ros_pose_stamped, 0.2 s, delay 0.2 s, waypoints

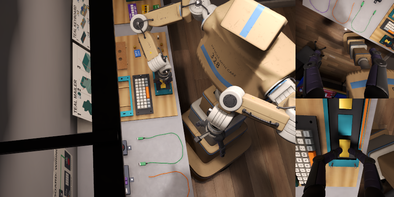R 227 -278 44, -5 -9 -99, -88 48 1, 13, tips 0 -14 145, 0 16 145. L 353 208 472, 0 0 -100, 0 -100 0, 126, tips 0 75 146, 0 -74 147. Base. Camera 721 395 1633, -21 -37 -91, -83 56 -3
right_pose: {position: {x: 0.2275, y: -0.2782, z: 0.0435}, orientation: {x: 0.512, y: -0.858, z: 0.024, w: 0.047}}
right_gripper: {position: 0.0135}
right_thumb: {thumb_x: 0.0000, thumb_y: -0.0141, thumb_z: 0.1445}
right_index: {index_x: 0.0000, index_y: 0.0160, index_z: 0.1454}
left_pose: {position: {x: 0.3530, y: 0.2080, z: 0.4722}, orientation: {x: 1.000, y: 0.000, z: -0.001, w: 0.000}}
left_gripper: {position: 0.1261}
left_thumb: {thumb_x: 0.0000, thumb_y: 0.0746, thumb_z: 0.1460}
left_index: {index_x: 0.0000, index_y: -0.0740, index_z: 0.1466}
base: {forward: 0.0000, left: 0.0000, turn_left: 0.000}

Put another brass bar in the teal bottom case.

right_pose: {position: {x: 0.2283, y: -0.2773, z: 0.0377}, orientation: {x: 0.512, y: -0.857, z: 0.025, w: 0.045}}
right_gripper: {position: 0.0000}
right_thumb: {thumb_x: 0.0000, thumb_y: -0.0014, thumb_z: 0.1390}
right_index: {index_x: 0.0000, index_y: -0.0042, index_z: 0.1359}
left_pose: {position: {x: 0.3527, y: 0.2072, z: 0.4724}, orientation: {x: 1.000, y: 0.000, z: -0.001, w: 0.000}}
base: {forward: 0.0002, left: 0.0002, turn_left: 0.000}
